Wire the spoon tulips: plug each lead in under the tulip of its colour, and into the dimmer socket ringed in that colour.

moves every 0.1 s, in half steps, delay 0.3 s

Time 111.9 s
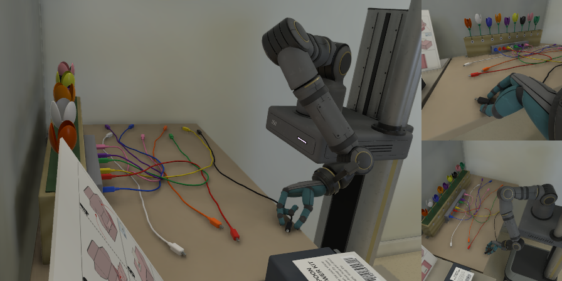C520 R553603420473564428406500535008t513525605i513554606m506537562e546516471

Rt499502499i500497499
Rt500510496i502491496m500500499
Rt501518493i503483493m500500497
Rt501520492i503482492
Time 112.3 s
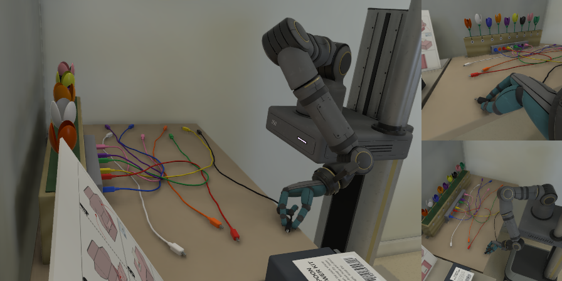C520 R553603420473564428406500535002t514529606i513550606m506537562e546516471

Rt500512496i502489496m500500497
R496490502t500510497i501491497m500500497
R491476505500502500500
R479452513500506500500m500500497
R464430525498512499500
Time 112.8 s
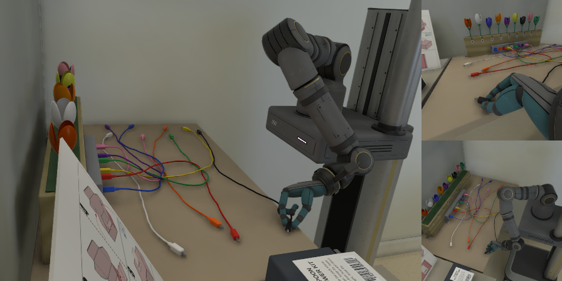C520 R553603420473564429406500535000t514530605i514549605m506537559e546516471

R441416540498520499500
R413416558500526500500m500500498
R388422574500530500500e464422595
R373432585500530500500
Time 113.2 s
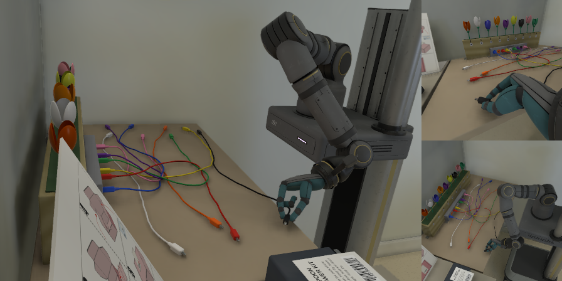C520 R551598421472565429407500537001t514530605i513549606m506537556e545512474

R364440590500532500500m500500498
R361446593500532500500
R359456594502532501500
R359468594502532501500
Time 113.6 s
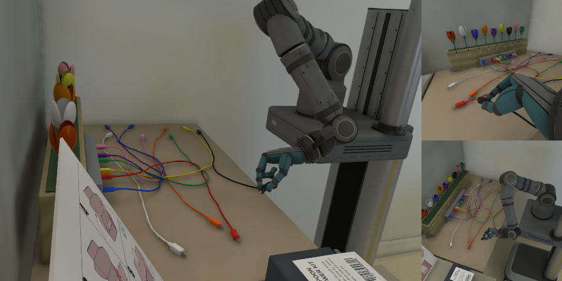C520 R536586431462564433413500550001t514530605i513549606m506537554e540500486

R356482594500532500500e494474580
R355496595500532500500
R355510595500532500500
R355520595499532502500
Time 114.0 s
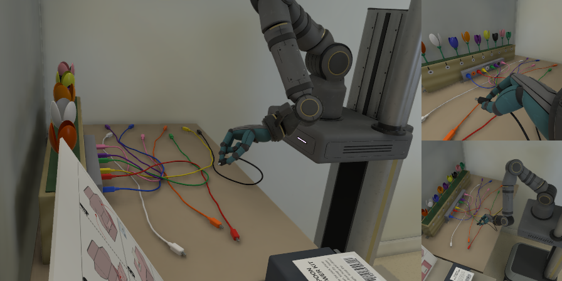C520 R515579445452565441422500563001t514530605i513549606m506537553e538490501

R357528595500532500500t501511496i502489496
R357530595500532500500t501513495i502487495
R357532595500532500500t501515494i503485494e469542534
R356534594502532501500t501517493i503483493e467550530
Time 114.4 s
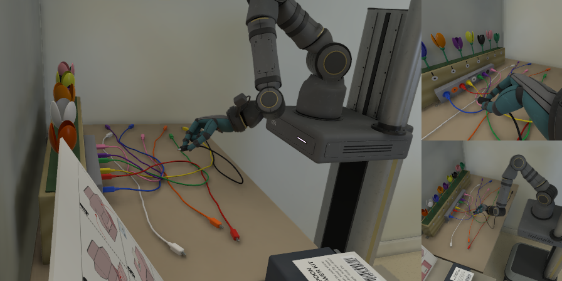C520 R493580459443565449434500575001t514530605i513549606m506537553e536489511

R357538589502532501500t502519492i504481491
R356544584502532501500t502521491i504479490
R369548566500530500500
R388554545500526500500
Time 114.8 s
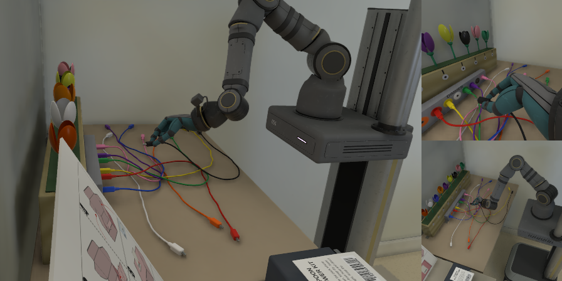C520 R472585473436565459447501585000t514530604i514549605m506537553e532495516

R417550522499520502500i504480491
R447542508499514502500
R470528499499508502500
R487514497500506500500t501518493i503483492m500501500
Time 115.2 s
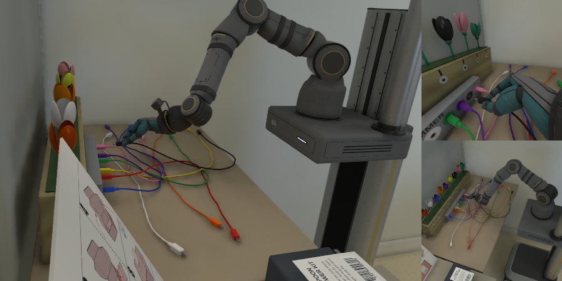C520 R451591484430565470461500592000t514530604i513548605m506537553e527505517

Rt501511496i502489496
R498500499t501509497i502491497
hold
hold
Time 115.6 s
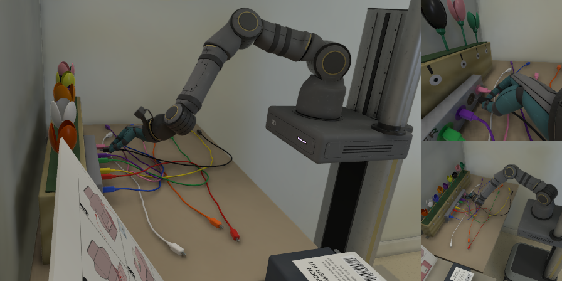C520 R444597485428564475467500594000t514530604i513549605m506537553e525513514

R497500497499500502500t501510497i501489496
R492500494499502502500
R488500493
R485500493t501511496
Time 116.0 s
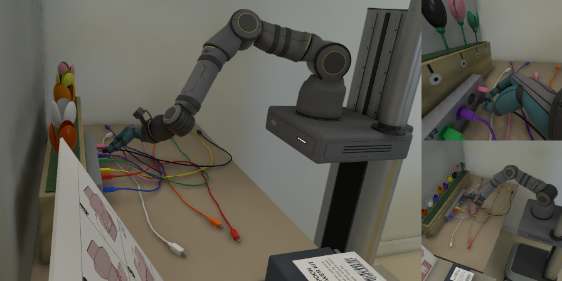C520 R444597485428565475468500595001t514530604i514549606m506538553e525514514

R485500493
R487498494
R490498497
Rt501512496i502488495
